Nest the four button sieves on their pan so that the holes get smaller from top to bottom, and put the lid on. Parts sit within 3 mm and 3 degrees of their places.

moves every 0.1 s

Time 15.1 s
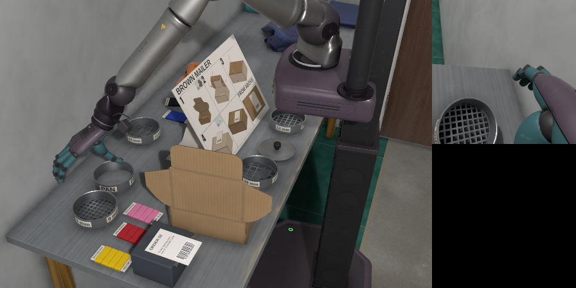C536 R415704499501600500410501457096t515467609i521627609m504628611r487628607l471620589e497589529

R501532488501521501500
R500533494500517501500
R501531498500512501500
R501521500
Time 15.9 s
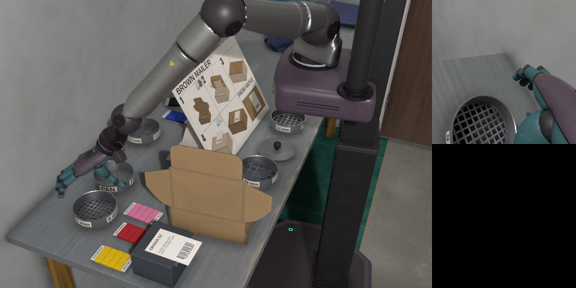C536 R415717496500600500402500478096t515467609i521627609m504628611r487628607l471620589e501602512

R501512500e495507503
R500523500e490515505
R500533500e487521507
R500535500e486523508
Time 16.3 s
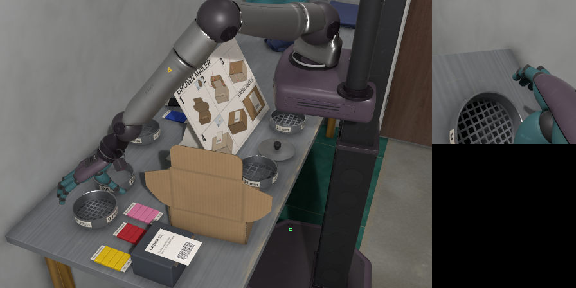C536 R414724496500600500403500478096t515467609i521627609m504628611r487628607l471620589e499605513

R501532500e488521508
R501525501e490517507
R501516501e494510505
Re497504503
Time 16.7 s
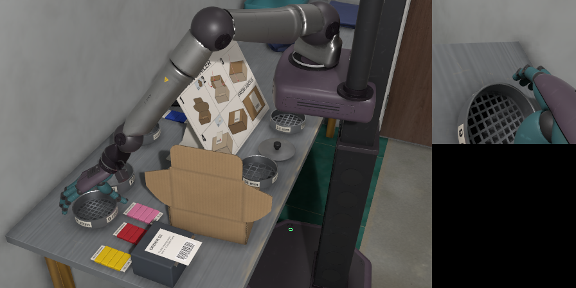C536 R414731496500600500403500478096t515467609i521627609m504628611r487628607l471620589e496611516

R501503501500501500500e499501502
hold
hold
hold
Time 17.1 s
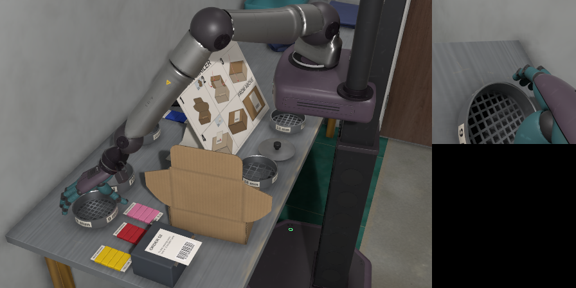C536 R414732496500600500402500478096t515467609i521627609m504628611r487628607l471620589e495612516

hold
hold
hold
Rt500505504i500496504m500494505r500494504l501494506
hold
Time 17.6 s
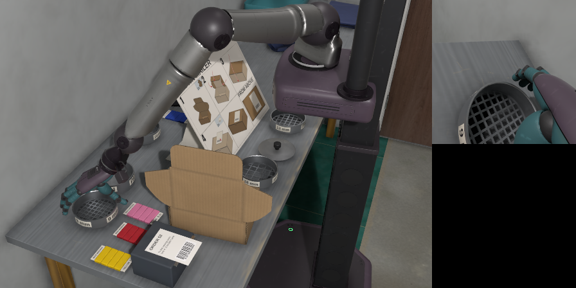C536 R414732496500600500402500479096t515469611i521625612m504625614r487625610l472617593e495612516

Ri500495504m500494504r500495504l501495505
Ri500494504m500493504r500496504l500495504
Rt500501501i500494504m500494504r500496503l500495504
Rt500501501i500495503m500495503r500495504l500495504
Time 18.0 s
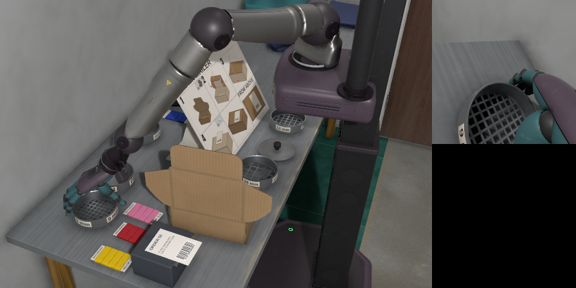C536 R414732496500600500402500478096t515473614i521618617m504617619r487619614l472610598e495612516

Rt500496497i500496503m500495503r500494504l500496503
Ri500496503m500495503r500495503l500494504
Ri500496503m500495503r500494503l500493504
Ri500495503m500501499r500495503l500495503
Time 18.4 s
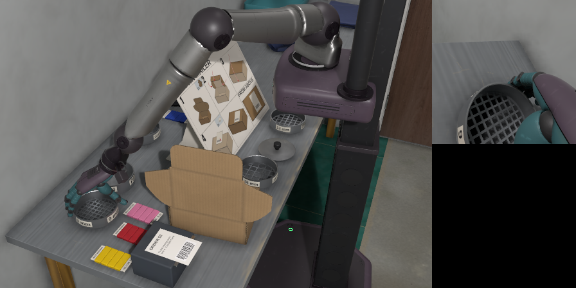C536 R414732496500600500402500478096t516468611i521613620m504612623r488612618l472603603e495612516

Rt499501501i500499500m500499500r500495503l500502499
Rt500508505i500495501m500497500
Rt500505503i500498501m500497501
Rt500504502i500498501
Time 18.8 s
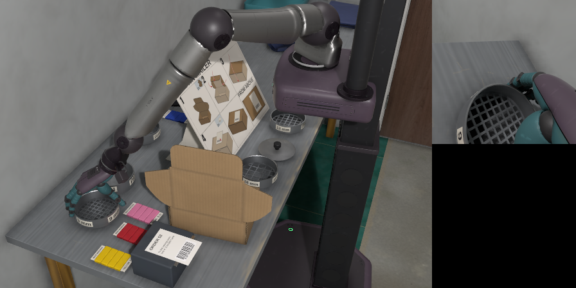C536 R414732496500600500402500478096t515474615i521611621m504611622r488608621l472606601e495612516

Rt500503501i500497501m500498501r500499501l500499501
Rt500506503i500494502m500496502r500497501l500498501
R502495501t500507503m500495502l500498501
R502484501t500507504i500494503m500495502r500497500
R502468503500502500500t500507503i500492503m500493502l500499501
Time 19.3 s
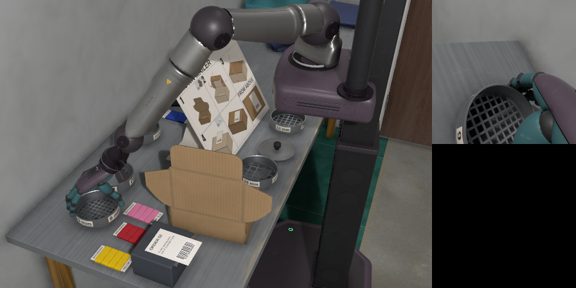C536 R415731496500600500402500478096t516478617i521610621m504609624r487606622l472603603e495611516

R502452508500507500500t499508503i500490504r500497501
R504443520500513500500t498509503m500493502r500497501e538469468
R507443534500518500500t497509503i499489504m500492502r500496501e543473465
R510451548500522501500t496510503i499487504r501497501e539478471
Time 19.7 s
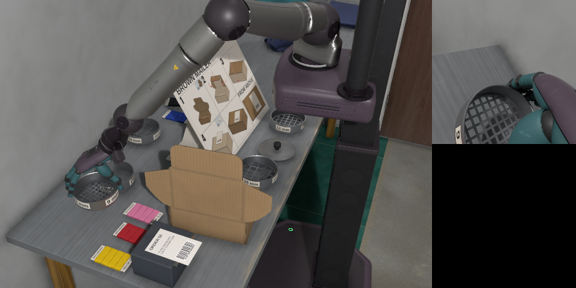C536 R416715501500600500401501489096t517479618i521610622m504609625r487606622l472602603e505601508

R512465559500524501500e532490475
R513483564500524500500t497512503i499486504m501491501r501496501e519498484
R512504564500523500500e505507492
R511519554500518500500t497513504i499485504e495515497
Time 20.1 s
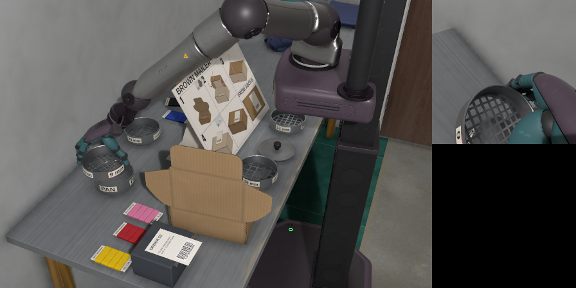C536 R419707519500600500401500515096t516480619i521610622m504609625r487606622l472602603e512598503

R508527539500513500500e491519499
R506524523t497515504i499483504m501490501r501495501
R504516513t497517504
hold
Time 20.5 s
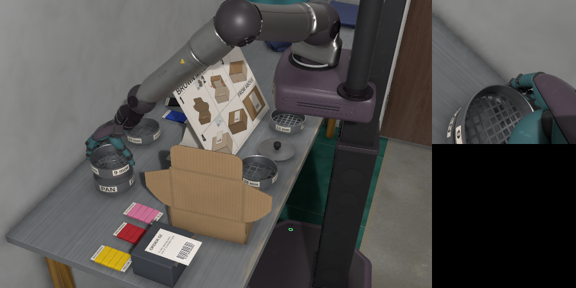C536 R421715529500600499403500526096t516480619i521610622m504610624r487606622l472602603e509603504

Ri499482505m501488501r501493502
hold
Rt496515503
hold
R500502501
R500504501t495514503i498481505
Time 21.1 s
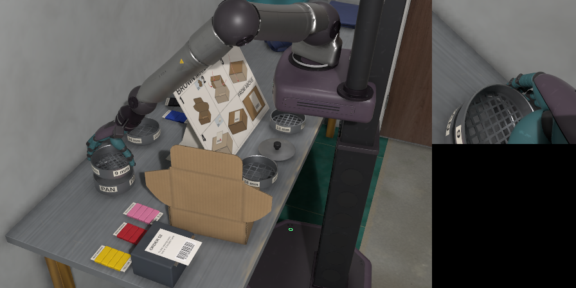C536 R421716530500600500403500526096t516480620i522610622m504610624r488606622l472602603e508603504

R499506501500500499500
R500507502
R500507502
R499506501t495513503i499480505m501488502
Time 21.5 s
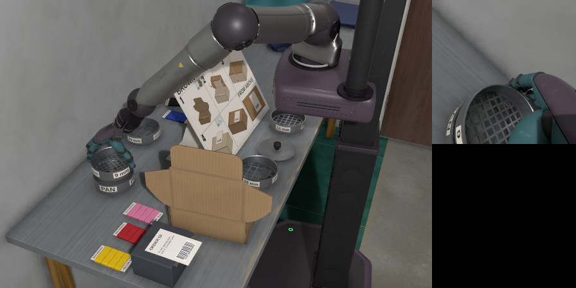C536 R421718530501600500403501526096t516480619i521610622m504610624r488606622l472602603e507605504

R499506501
R500507501
R501507501
R502507501t495513503i498481505r502493502
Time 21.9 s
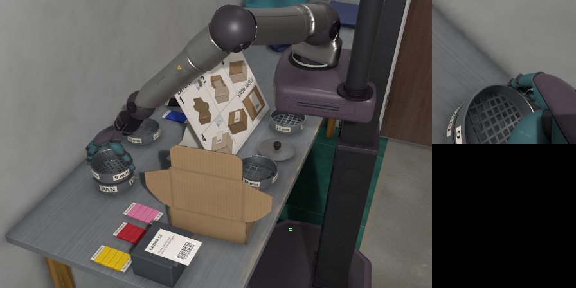C536 R420720530501600500403501526096t515479619i522609622m504609624r488606622l472602603e506607505

R501507501
R501507501
R501507501
R501506500
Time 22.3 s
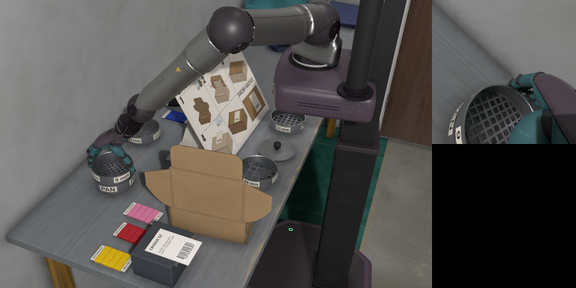C536 R420722530501600500403501526096t515479619i521609622m504609624r488606622l472602603e505608505

hold
hold
hold
R501500501
Rt496512503r501492502
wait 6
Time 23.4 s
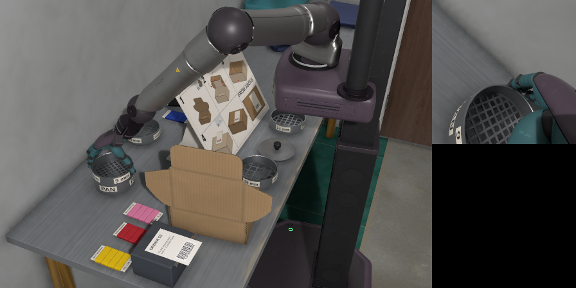C536 R420723530501600500403501526096t515479619i521609622m504609624r488606622l472602603e505608505

Rt502510503i499486504m500492501r501494501
Rt499503501i500496501m500498500r500498500
Rt499499499i500501499m500501499r500502499l500501499
Rt498497498i500503498m500504498r500504498l500503498
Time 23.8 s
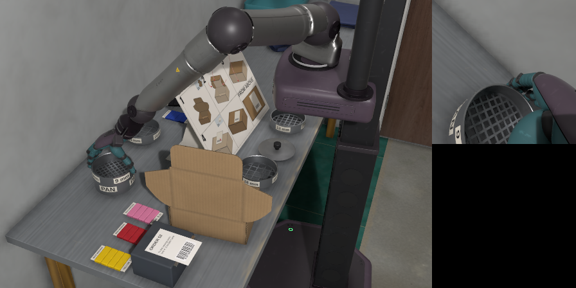C536 R420723530501600500403501526096t516477618i522611621m504611624r488607622l472602604e505608506

Rt496496497i500505497m500506496r500506497l500507496
Rt500490492i499514490m500517487r500519487l498521482
Rt499490491i500514489m500514489r500516489
Rt500495494i500510492
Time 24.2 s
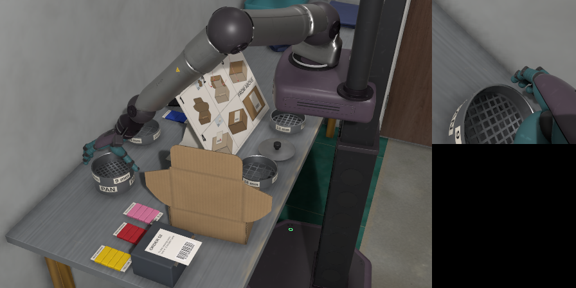C536 R420723530501600500403501526096t515466610i521625611m504626612r488624610l471619590e505608505

Rt500499498i500504497r500505496
hold
R501499501
R501492501
